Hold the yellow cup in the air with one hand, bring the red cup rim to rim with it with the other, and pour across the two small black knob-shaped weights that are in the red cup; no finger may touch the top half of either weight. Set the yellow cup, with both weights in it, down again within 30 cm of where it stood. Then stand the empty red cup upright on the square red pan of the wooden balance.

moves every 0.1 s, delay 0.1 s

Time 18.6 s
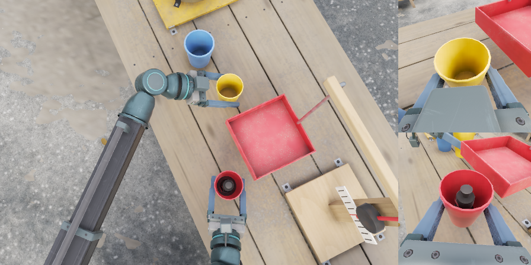C577 R519715268507544589600500492062e506688188 L528716327588547509510500400063e462688299

R499473499e500478500 L500473499e500478501
R500473499e500478500 L500473499e500478501
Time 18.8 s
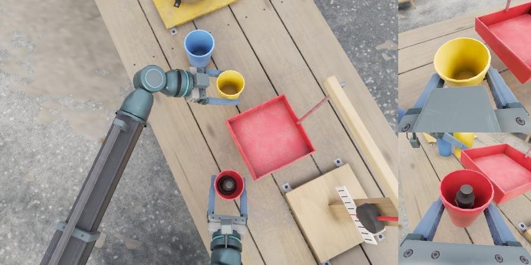C577 R519710268507544589600500492062e506683188 L528711327588546509510500400063e462683299

R500473499e500478500 L500473499e500478501
R500474500e500478501 L500473499e500478501
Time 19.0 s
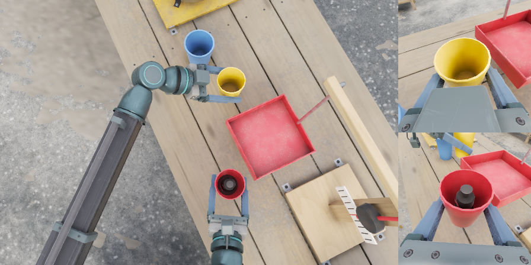C577 R519705268507544589600500493062e506678188 L528706327588546509510500400063e462678299

R500474499e500478501 L499474499e500478501
R499477499e500478501 L499478500e501478501
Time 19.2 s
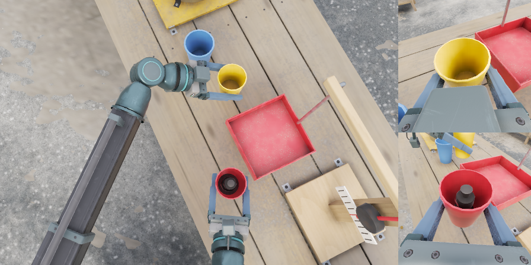C577 R519699268507544589600500493062e506671188 L528700327588547508510500400063e462671298

R499484499e500483502 L500484500e502483501
L500492499
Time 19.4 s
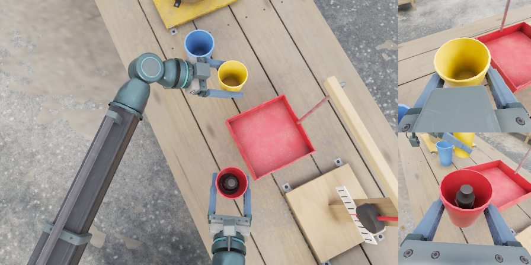C577 R519696268507545589600500492062e506668188 L528697327587548508510500400063e462668299

R500497499
hold
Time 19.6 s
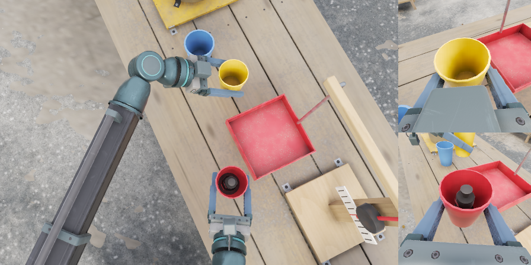C577 R519695268507546589600500493062e506666189 L528697327587548508510500400063e463666299

hold
hold
R501495509501498497500 L495499493499502501500
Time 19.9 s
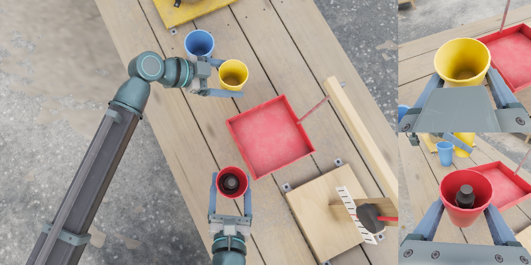C577 R519695268507546589600500493062e506666189 L528697327587548508510500400063e463666299

R502493521502495493500 L490502486496504502500
R502491530503492490500 L483504479494506503500
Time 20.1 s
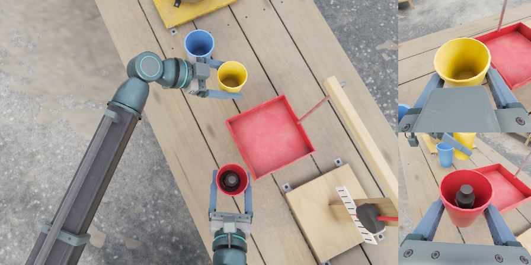C577 R519694271506544589600497495062e507666190 L526697325587549506508498400063e462666298

R501489534504490487500 L478505475492507504500
R500488534505489486500 L474505475492507504500
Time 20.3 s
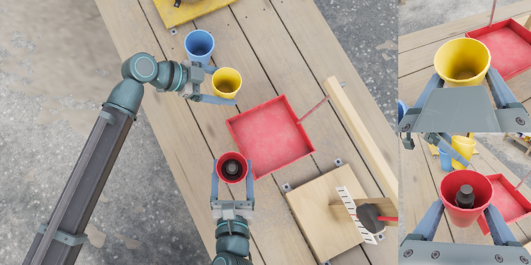C577 R520693278504542591599488501062e509666196 L522699321586551499503493400063e459666298

R499488530505489486500 L473504477492507504500
R498489525505489486500 L474503478492506504500
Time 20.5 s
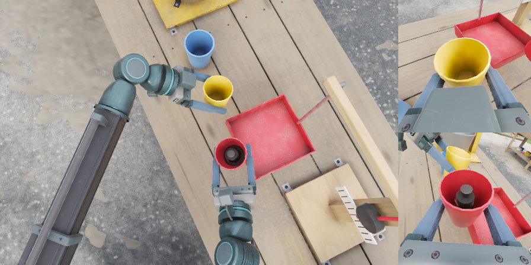C577 R519690288499538593596475511062e512666206 L515701314584554490497486401063e453666297

R497489522504489486500 L475502479493506504500
R496490519504489486500 L476502481494506504500
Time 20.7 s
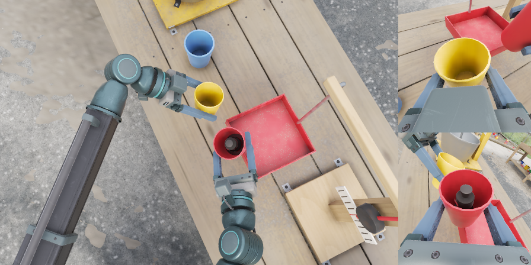C577 R519689293495535594592465518062e514666210 L510702310581556483494480402063e450666296

R495491517504488485500 L477501483494506503500
R494491515504488485500 L479500483494505503500
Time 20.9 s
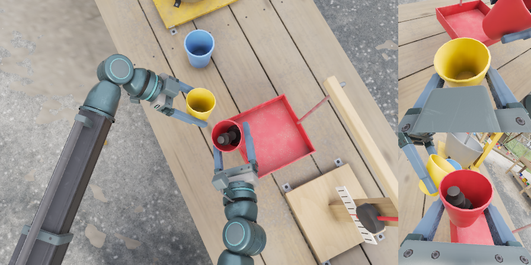C577 R518688296492533594587457523062e515666212 L506702307580557479491477403063e448666296

R493492514505489486500 L481499484494505503500
R492493512505489486500 L483499484494505503500
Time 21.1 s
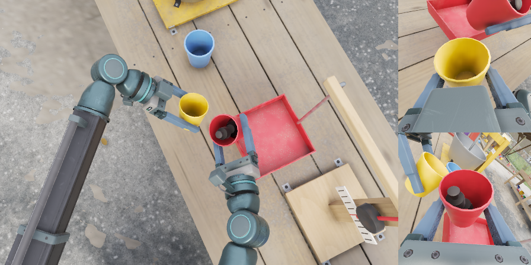C577 R517686299487531594579446529062e516666216 L501703303577558473488472405063e445666296

R492494511504489486500 L485499485495505503500
R493495510505488486500 L488498486495504502500
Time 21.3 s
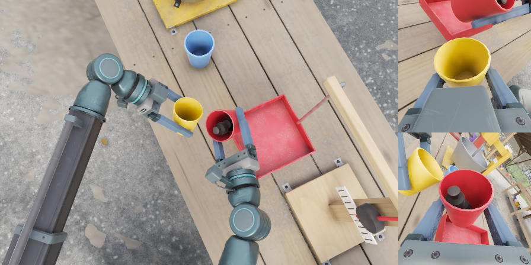C577 R515685302483530594571437533062e518666219 L498703300575558468485468407063e443666296

R493495509505488486500 L490498486495504502500
R492497508505489486500 L493498486496504502500
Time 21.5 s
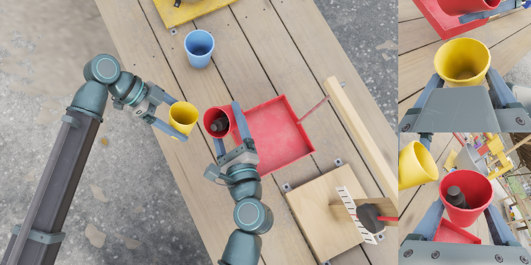C577 R514685305477529593560429537062e519666222 L495703297573558464483464408063e442666296

R491498507504489486500 L495498487496504502500
R491498507504489486500 L498497487496504502500
